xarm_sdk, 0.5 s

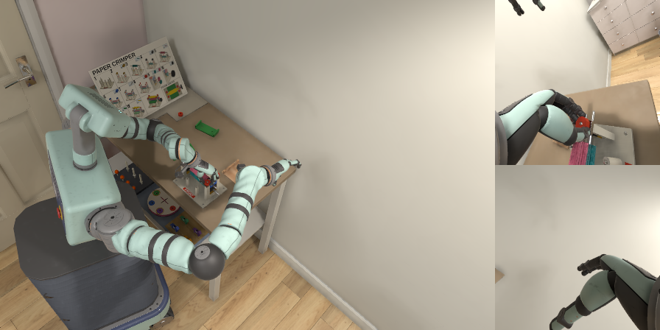R 647 -240 313, 47 7 -88, 87 13 48, 81, tips 13 -10 103, 18 89 104, 3 90 105. L 450 -41 123, 0 0 -100, -91 41 -1, 16, tips 13 -26 104, 20 -53 106, 5 -56 105. Base. Camera 81 -863 1363, 34 52 -78, 89 -45 9
right.set_servo_cartesian([647.5, -239.5, 312.9, 151.4, 0.1, 98.6])
right.set_gripper_position(850)
right.move_thumb(12.6, -10.4, 103.3)
right.move_index(17.8, 89.0, 104.3)
right.move_middle(3.4, 89.6, 105.3)
left.set_servo_cartesian([449.8, -40.9, 123.2, -179.7, 0.0, -114.2])
left.set_gripper_position(167)
left.move_thumb(12.8, -26.2, 104.4)
left.move_index(20.0, -53.4, 105.6)
left.move_middle(5.5, -55.8, 105.1)
base.move(0.0, 0.0, 0.0)

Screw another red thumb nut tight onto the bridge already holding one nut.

right.set_servo_cartesian([647.7, -239.7, 312.8, 151.4, 0.2, 98.6])
left.set_servo_cartesian([449.0, -41.0, 122.9, -179.9, 0.0, -136.8])
left.set_gripper_position(0)
left.move_thumb(14.8, -46.2, 96.4)
left.move_index(18.0, -40.4, 101.6)
left.move_middle(5.0, -44.2, 101.0)
base.move(0.2, 0.0, 0.0)
